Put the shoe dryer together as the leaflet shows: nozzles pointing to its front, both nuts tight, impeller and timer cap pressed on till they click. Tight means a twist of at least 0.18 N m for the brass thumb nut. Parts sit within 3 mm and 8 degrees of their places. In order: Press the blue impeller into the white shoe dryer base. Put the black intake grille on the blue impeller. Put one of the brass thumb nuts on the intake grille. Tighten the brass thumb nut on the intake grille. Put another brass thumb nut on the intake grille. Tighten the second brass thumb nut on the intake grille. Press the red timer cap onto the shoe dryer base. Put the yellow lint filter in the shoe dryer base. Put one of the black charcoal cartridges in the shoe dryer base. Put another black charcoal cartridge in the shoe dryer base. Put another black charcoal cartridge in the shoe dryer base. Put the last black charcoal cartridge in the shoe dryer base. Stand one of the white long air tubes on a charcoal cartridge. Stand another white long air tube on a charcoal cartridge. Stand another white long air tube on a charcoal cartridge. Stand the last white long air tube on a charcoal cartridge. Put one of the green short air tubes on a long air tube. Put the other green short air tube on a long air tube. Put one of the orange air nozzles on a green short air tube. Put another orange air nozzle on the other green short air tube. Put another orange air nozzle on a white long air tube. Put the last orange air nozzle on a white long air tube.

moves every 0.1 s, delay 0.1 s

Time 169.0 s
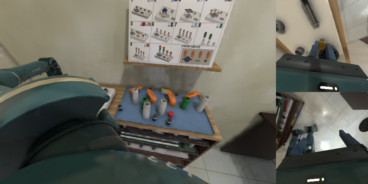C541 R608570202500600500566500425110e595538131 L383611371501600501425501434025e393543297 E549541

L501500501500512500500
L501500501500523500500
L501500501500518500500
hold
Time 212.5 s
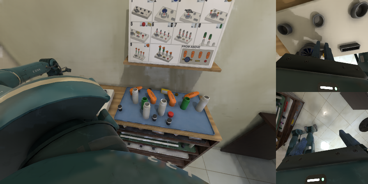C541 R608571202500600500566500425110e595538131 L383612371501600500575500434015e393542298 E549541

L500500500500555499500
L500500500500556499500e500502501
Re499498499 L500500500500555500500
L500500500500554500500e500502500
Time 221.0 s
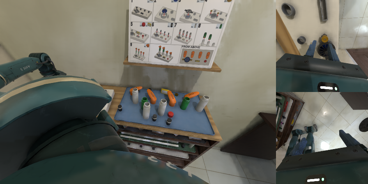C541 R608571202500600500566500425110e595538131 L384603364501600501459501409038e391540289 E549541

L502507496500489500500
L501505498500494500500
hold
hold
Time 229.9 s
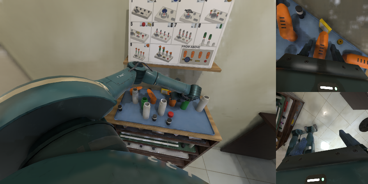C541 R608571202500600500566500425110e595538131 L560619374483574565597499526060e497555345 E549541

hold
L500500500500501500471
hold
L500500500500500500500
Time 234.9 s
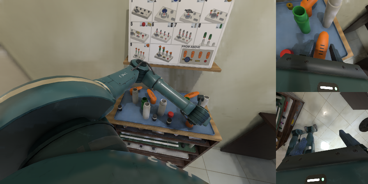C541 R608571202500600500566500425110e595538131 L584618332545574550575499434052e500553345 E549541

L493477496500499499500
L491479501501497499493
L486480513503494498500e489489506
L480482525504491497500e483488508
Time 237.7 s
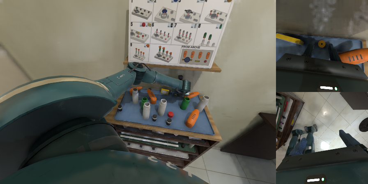C541 R608571202500600500566500425110e595538131 L578628390520579559595499469045e498557345 E549541

L502505505501500499500
hold
hold
L500500500500500500473
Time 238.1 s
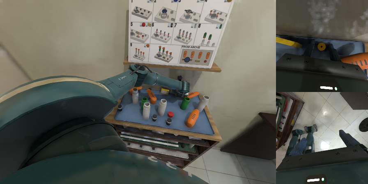C541 R608571202500600500566500425110e595538131 L579629391521578559595498469045e499558344 E549541

hold
hold
hold
hold
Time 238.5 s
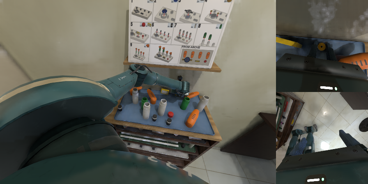C541 R608571202500600500566500425110e595538131 L579629391521578559595498469025e499558344 E549541

hold
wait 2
L498492499501500500490e497492503
L495483498502499500500
L491478496504497499500
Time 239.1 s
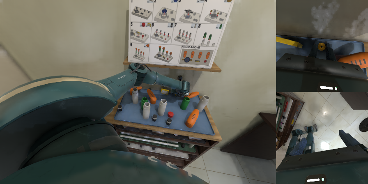C541 R608571202500600500566500425110e595538131 L578627390521577560595499469024e498557345 E549541

L488478492506495498500
L485477485508493498500
L482475476510490498500
L480475466512487498500
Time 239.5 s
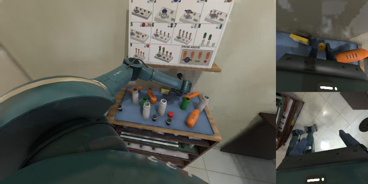C541 R608571202500600500566500425110e595538131 L571616384516569570598499479024e492551348 E549541

L479476459512484499500e508495498
L478478458509482500500e514493496
L475478462506481500500e514492496
L469479472501481500500e503491500
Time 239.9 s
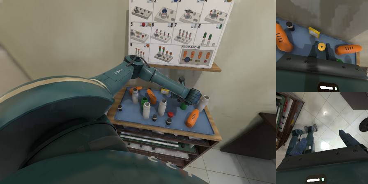C541 R608571202500600500566500425110e595538131 L563607370502560580600499499024e494549348 E549541

L462480482496482500500
L452483491491484499500
L445488494490487499500
L440492496491488498500
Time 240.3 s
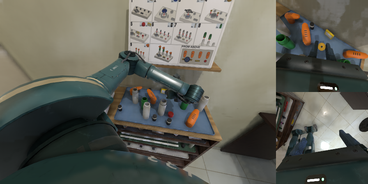C541 R608571202500600500566500425110e595538131 L543599363483566573597498524024e484545351 E549541

L440495496492490499500
L440497496492490499500
L441499495493491498500
L440499496494490498500
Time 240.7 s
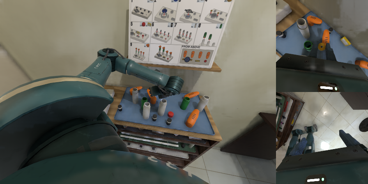C541 R608571202500600500566500425110e595538131 L521597361477573564593499536024e468544353 E549541

L439499496495490499500e443493491
L440498497496489499500
L442498497497489499500
L440498499498488499500
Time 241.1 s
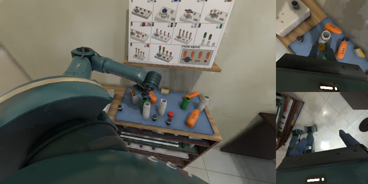C541 R608571202500600500566500425110e595538131 L496597360470578555587499549024e444542349 E549541

L440498500499488500500
L441498501499488500500
L440499502499488500500
L441499503500488500500
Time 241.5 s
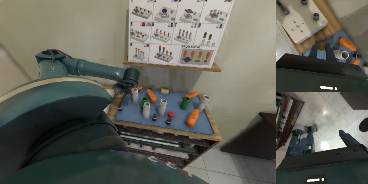C541 R608571202500600500566500425110e595538131 L471596360462579548578499563024e420541337 E549541

L440500504500487501500
L441500504500487501500e466498457
L441500504501487501500
L441500504501487500500
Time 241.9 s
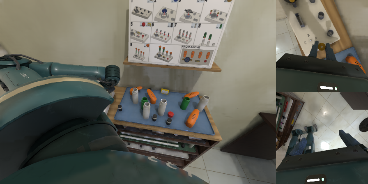C541 R608571202500600500566500425110e595538131 L446596362454579540565499576024e403539318 E549541

L441500504500487500500
L442500502500488500500
L442500501501487501500e488498466
L441500501501487501500e491499470
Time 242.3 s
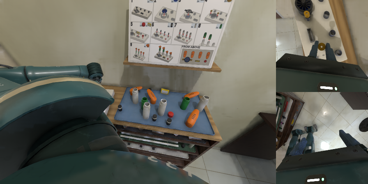C541 R608571202500600500566500425110e595538131 L421596363447579531550499587024e394537301 E549541

L442500502500487500500e494499476
L442501501500487500500e496497481
L443501501500487501500e497500486
L442502500500487501500e498500490
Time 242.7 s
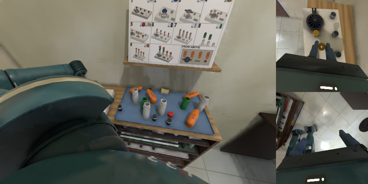C541 R608571202500600500566500425110e595538131 L394597364441578519530499596024e391537289 E549541

L442503501501487501500e499502494
L443504501501487500500e500504500
L444506500500487500500e500506503
Re500500500 L445509500500487500500
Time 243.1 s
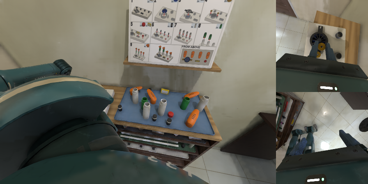C541 R608571202500600500566500425110e595538131 L372598364439578509513499599024e391537287 E549541

L450512501500488501500
L462514501500491501500
L476512501501494501500
L489508501
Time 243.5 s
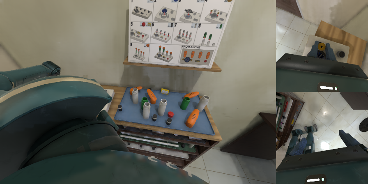C541 R608571202500600500566500425110e595538131 L352604364438578498496499600024e392541292 E549541

hold
hold
hold
L500502499499500499500
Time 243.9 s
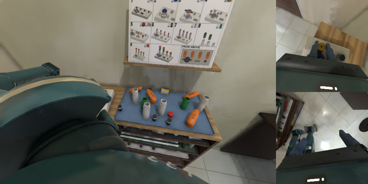C541 R608571202500600500566500425110e595538131 L351605364437578499496498600024e392541293 E549541

L500505499
L500507499
L500507500
L500507500
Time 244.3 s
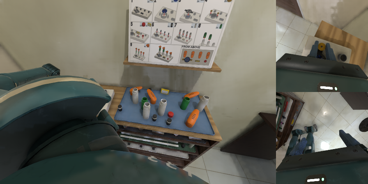C541 R608571202500600500566500425110e595538131 L351607364438578498496499600024e392542293 E549541

L500507500
hold
hold
hold
L500502501500507500500
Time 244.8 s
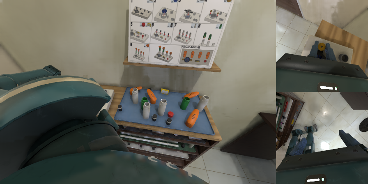C541 R608571202500600500566500425110e595538131 L351609364438578498496499600024e392542294 E549541

L500502501500514500500
L500502502500518500500
L501502502500518500500
L501502502500519500500
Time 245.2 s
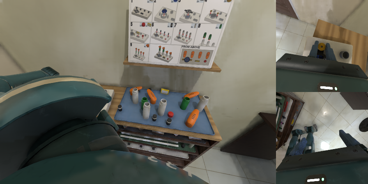C541 R608571202500600500566500425110e595538131 L351609365438578510515499599024e391540287 E549541

L501502501500517500500
L501502501500511499500
hold
hold
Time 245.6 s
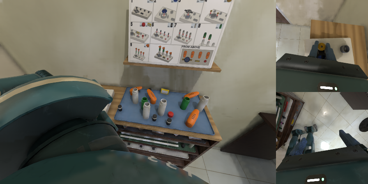C541 R608571202500600500566500425110e595538131 L352609365441578522533499594024e390539283 E549541

L500502500500501500515
hold
L500501500
hold
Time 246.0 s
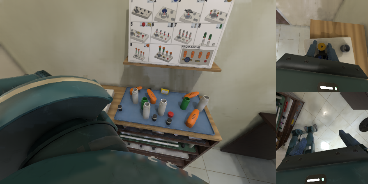C541 R608571202500600500566500425110e595538131 L352609365441578522534499594039e390539282 E549541

L500500500499500499500
L501501500498500494500
L502501499496499488500e500503502
L502501499495500485500
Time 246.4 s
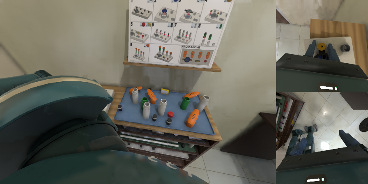C541 R608571202500600500566500425110e595538131 L352610365446581521534499594039e390539283 E549541

L502501500495500485500
L501502500495500486500
L502502499495500485500
L503501499495500485500
